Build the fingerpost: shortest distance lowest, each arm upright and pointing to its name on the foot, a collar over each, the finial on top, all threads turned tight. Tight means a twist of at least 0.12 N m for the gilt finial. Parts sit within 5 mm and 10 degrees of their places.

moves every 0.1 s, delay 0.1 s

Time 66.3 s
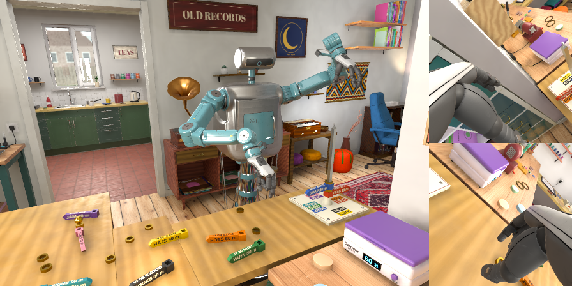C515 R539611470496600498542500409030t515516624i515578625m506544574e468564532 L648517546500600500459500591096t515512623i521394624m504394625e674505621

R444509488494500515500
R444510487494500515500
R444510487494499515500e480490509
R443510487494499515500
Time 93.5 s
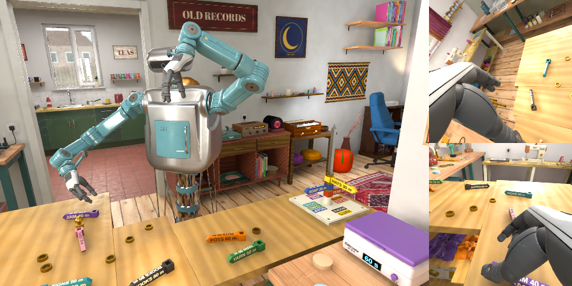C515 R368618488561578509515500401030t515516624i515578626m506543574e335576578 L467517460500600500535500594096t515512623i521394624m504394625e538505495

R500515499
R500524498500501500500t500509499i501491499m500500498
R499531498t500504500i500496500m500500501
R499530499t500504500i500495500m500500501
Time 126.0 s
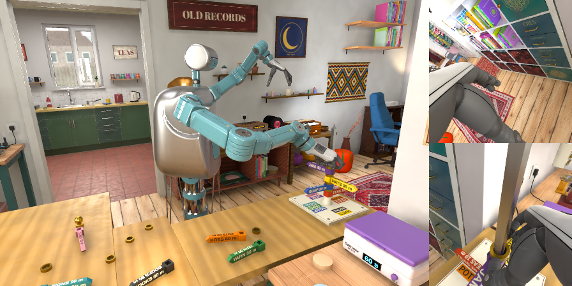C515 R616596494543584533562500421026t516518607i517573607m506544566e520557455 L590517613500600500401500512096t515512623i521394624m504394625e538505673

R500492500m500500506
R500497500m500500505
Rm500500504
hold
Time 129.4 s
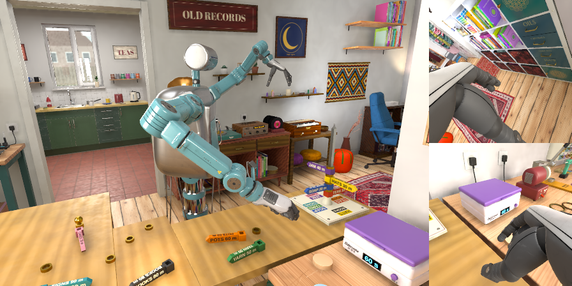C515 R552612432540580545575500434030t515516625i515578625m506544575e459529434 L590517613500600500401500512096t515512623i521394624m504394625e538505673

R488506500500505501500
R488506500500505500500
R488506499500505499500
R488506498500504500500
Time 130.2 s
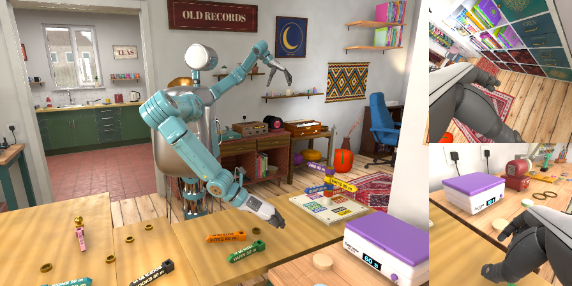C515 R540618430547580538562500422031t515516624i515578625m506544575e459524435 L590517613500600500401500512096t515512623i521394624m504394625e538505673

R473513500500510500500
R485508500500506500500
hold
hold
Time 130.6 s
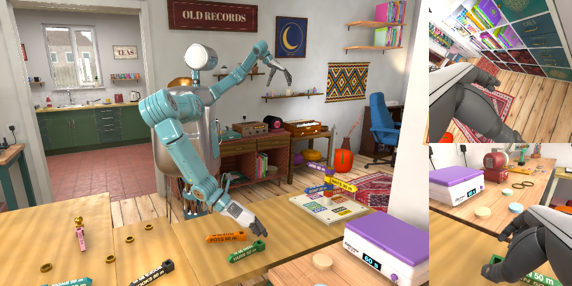C515 R530623429553579531551500414031t515516624i515578625m506544575e459524435 L590517613500600500401500512096t515512623i521394624m504394625e538505673

hold
R503507497t500501500i500499500
R504516495t500505500i500496500m500500499
R504524496501500500500t500503500i500498500
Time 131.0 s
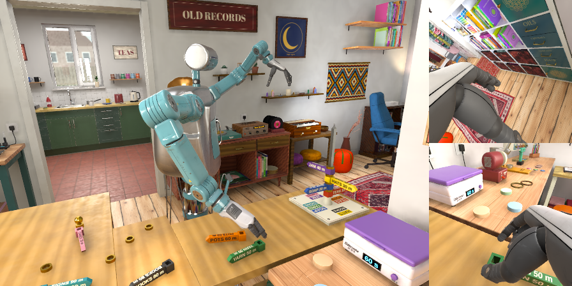C515 R531625429553579531551500414030t515516624i515578625m506544575e460527434 L590517613500600500401500512096t515512623i521394624m504394625e538505673

R502526498t500505500i500496500
R500521499t500505500i500496500
R499513499i500496500
R500506500t500504500i500496500m500500501
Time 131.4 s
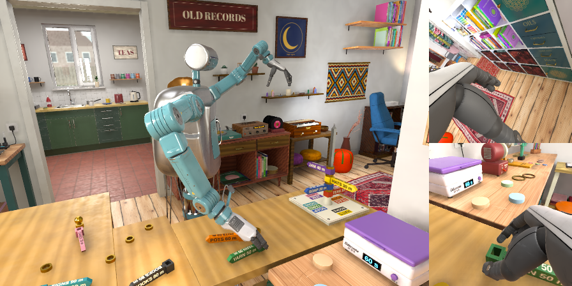C515 R531635428553578532551501414022t515521625i515573625m506544574e463535433 L590517613500600500401500512096t515512623i521394624m504394625e538505673

Rt500504500i500496500
Rt500504500i500496500
Rt500505500i500496500
Rt500505500i500496500
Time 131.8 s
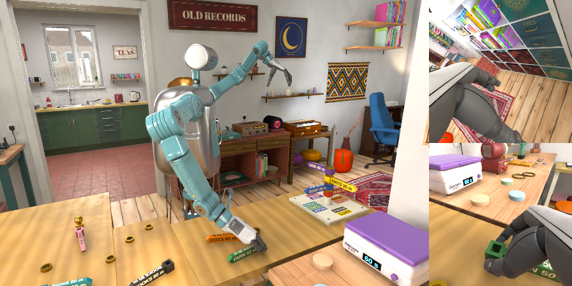C515 R532636428553579532551501414016t515526625i515569625m506544575e463535433 L590517613500600500401500512096t515512623i521394624m504394625e538505673

Rt500505500i500496500
Rt500501500i500499500
Rt500507498i501493498m500500498
Rt501514496i502486496m500500497
Rt501518494i502483495
Rm500500497
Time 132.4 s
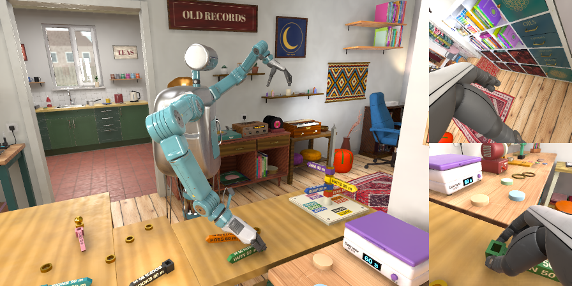C515 R532636428553579532551501414010t515530624i516566625m507544572e463535433 L590517613500600500401500512096t515512623i521394624m504394625e538505673

Rt501518494i502483494m500500497
Ri503482494m500500497
Rm500500497
Rm500500497
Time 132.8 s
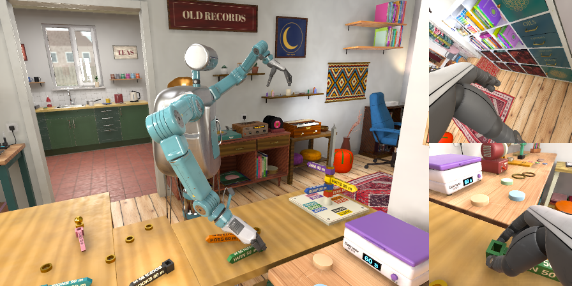C515 R532636428553579532551501414010t515530624i516566625m507544569e463535433 L590517613500600500401500512096t515512623i521394624m504394625e538505673

Re496502501 Le500500500
Rm500500497
R500494500
R499486500t502517495m500500497
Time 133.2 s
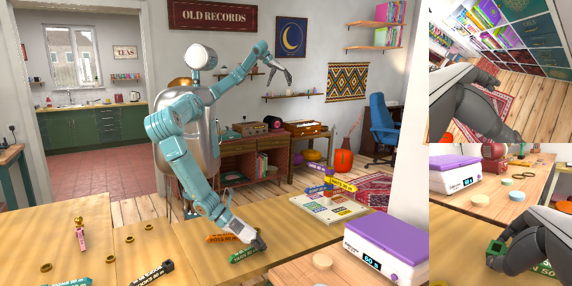C515 R531635428553579532551501414010t515530624i516566625m507544565e462535433 L590517613500600500401500512096t515512623i521394624m504394625e538505673

R503470499500499500500
R506454498500497500500e480469507
R514444497499492500500m500501499e476468510
R525442495500486500500e478477510
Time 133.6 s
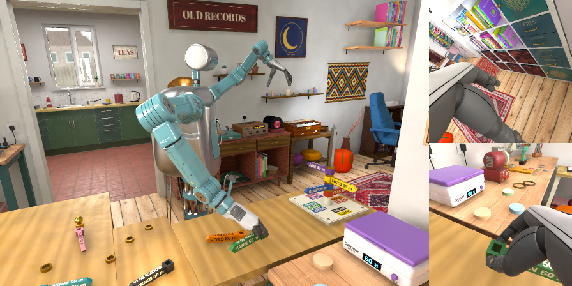C515 R534617427551579534556500417010t515530624i516566625m507544563e454523436 L590517613500600500401500512096t515512623i521394624m504394625e538505673

R533443494500482501500
R537445493499481501500e485513503
R537445499499482501500
R537445510500483501500
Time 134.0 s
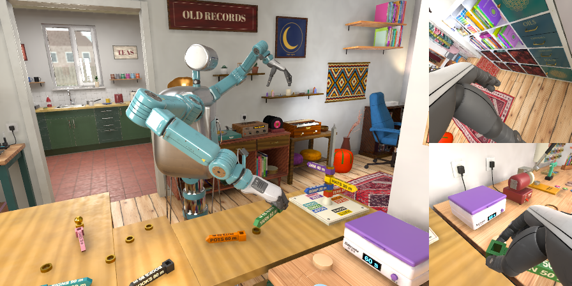C515 R549593426539580545576500435010t515530624i516565625m507545563e449524437 L590517613500600500401500512096t515512623i521394624m504394625e538505673

R535447519499487501500
R534450527499490500500
R531453533500494500500
R529455537500497500500
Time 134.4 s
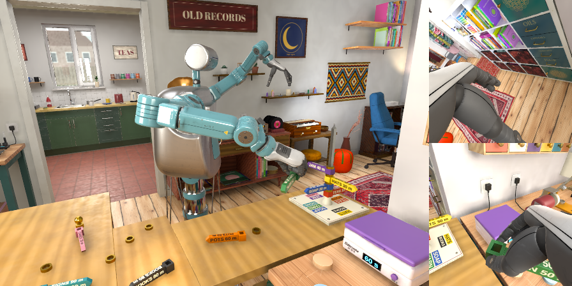C515 R562572438531581550585500447010t515530624i516565625m507545563e455525435 L590517613500600500401500512096t515512623i521394624m504394625e538505673

R531458541
R533461543499502500500
R537466543499507501500
R540471543500511501500e561531496
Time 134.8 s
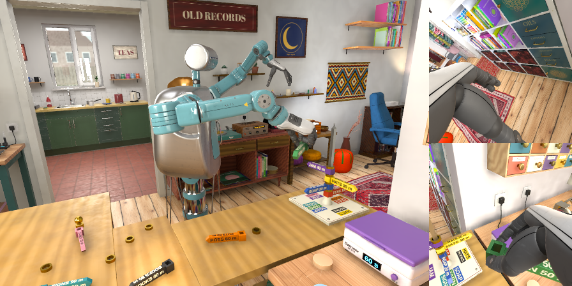C515 R576555456532582548583500444010t515530624i516565625m507545563e470533433 L590517613500600500401500512096t515512623i521394624m504394625e538505673

R543476543500514500500
R546479543499517500500
R548485543499520500500
R550488543499521500500e581499535
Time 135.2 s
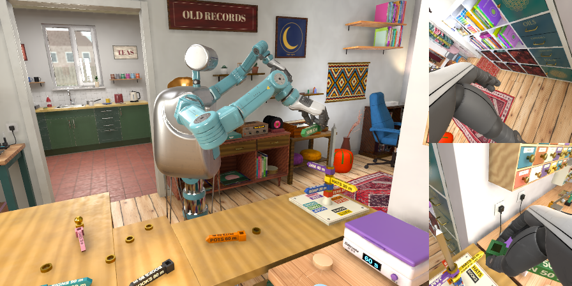C515 R594546475542582538567500426010t515530624i516565625m507545563e503542440 L590517613500600500401500512096t515512623i521394624m504394625e538505673

R548490541499521501500e572490541
R544491538499520501500e562487545
R533495529499515500500t503518495i502483495
R522497519500510500500
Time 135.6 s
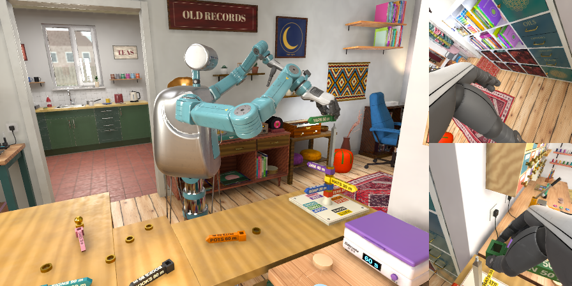C515 R612542491550583525544500410010t515530624i516566625m507545563e528537459 L590517613500600500401500512096t515512623i521394624m504394625e538505673

R511499509500505500500
R504500503
hold
hold
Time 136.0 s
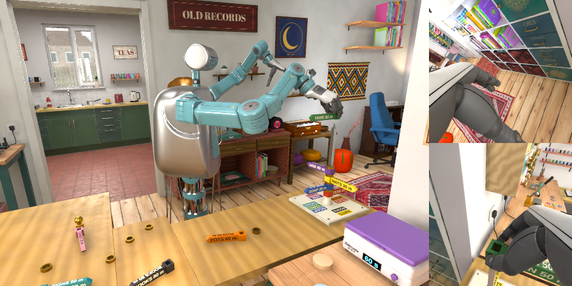C515 R615541493551583522540500408010t516531624i516566625m507545563e532536463 L590517613500600500401500512096t515512623i521394624m504394625e538505673

R500505500500499499500
R500511501500498498500
R500516500
R500520500
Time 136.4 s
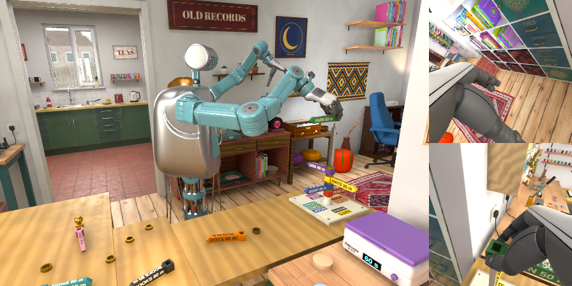C515 R615545493552582523542499409010t516531624i516566625m507545563e530539462 L590517613500600500401500512096t515512623i521394624m504394625e538505673

R500520500
R500519500
R499522500
R500527500e495510496
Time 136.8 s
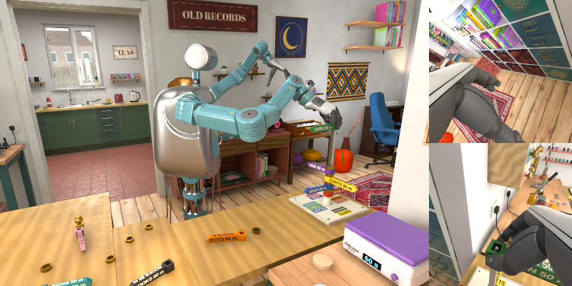C515 R615554493552582523542499409010t516531624i516566625m507545563e529544460 L590517613500600500401500512096t515512623i521394624m504394625e538505673

R500538500
R500546500
R500551500t501517494i502482494
R500551500
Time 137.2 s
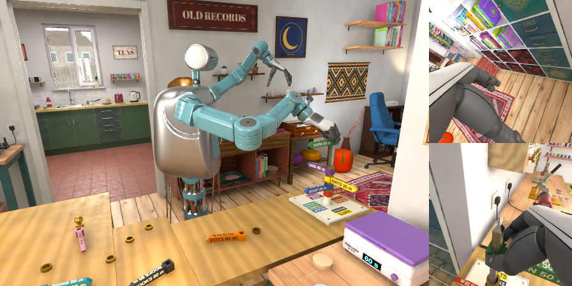C515 R615573493552582523542499409010t516531624i515566625m507545563e526552459 L590517613500600500401500512096t515512623i521394624m504394625e538505673

R500546500e492517499
R500537500t500513496i502486496
R500525500t500504499i501495499
R499516500t500499500i500501500
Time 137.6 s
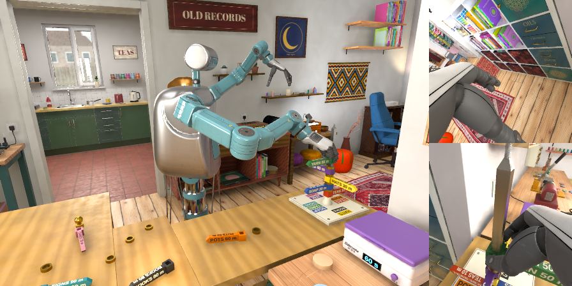C515 R615589493552582523542499409011t516530624i515566625m507545563e523559459 L590517613500600500401500512096t515512623i521394624m504394625e538505673

R500507500i500502500
Rt500499500i500502500
Rt500498500i500502500
Rt500496500i500504500
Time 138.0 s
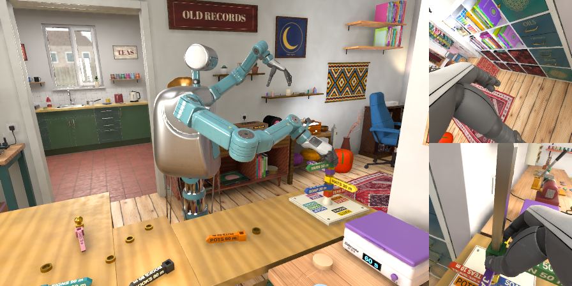C515 R615591493552582523542499409014t516528624i515569625m507545563e523560459 L590517613500600500401500512096t515512623i521394624m504394625e538505673

hold
Rt500496500i500501500m500499504
Rm500499505
Rt500495501i500504501m500499505
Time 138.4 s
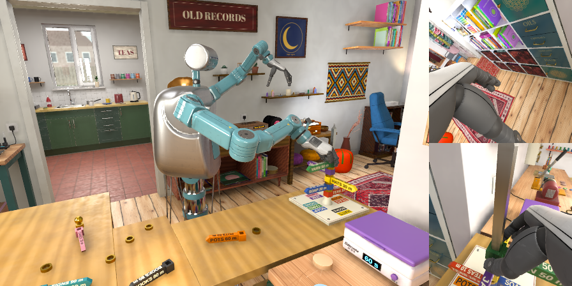C515 R615591493552582523542499409019t516524624i515571625m507544566e523560459 L590517613500600500401500512096t515512623i521394624m504394625e538505673

Rt499485502i499516502m500500504
Rt499473501i500526501m500500505
Rt500470498i501527498m500500506
Rt500477496i501520496
